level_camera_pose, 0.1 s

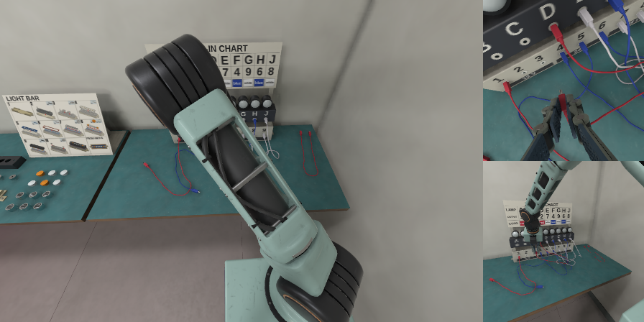R -199 564 595, 5 90 42, 99 2 -17, 11. Camera 708, 0 77 64, 100 0 0
R450641399505590542599502483011

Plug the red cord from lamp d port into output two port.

R438644406500588548600500499006
